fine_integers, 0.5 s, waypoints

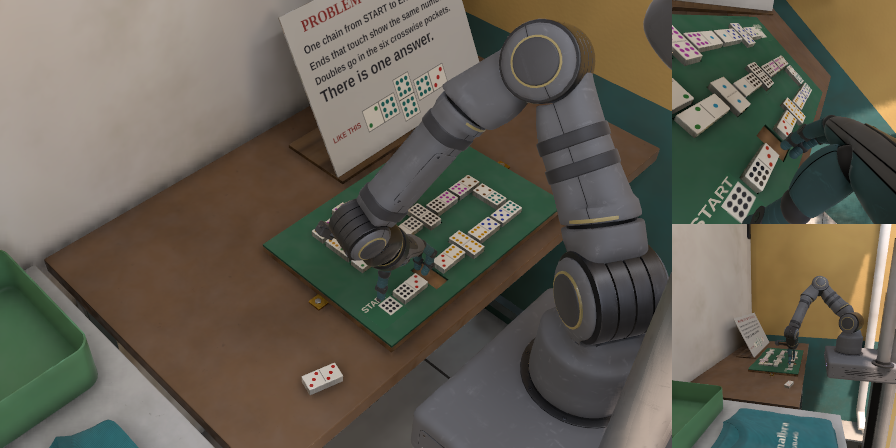R 369 -17 64, 1 1 -100, -4 -100 -1, 72, tips 13 -3 105, 18 81 105, 3 82 105. Base. Camera -162 646 1017, 51 -50 -70, -70 -71 0
36902,-1684,6420,-31359,581,-83,7212,1262,-328,10457,1808,8129,10546,311,8158,10528,0,0,0

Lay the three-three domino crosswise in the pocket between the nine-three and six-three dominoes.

35445,15174,5250,-31058,4447,-21,7230,1270,-326,10460,1804,8152,10542,315,8184,10527,-18,8,-1
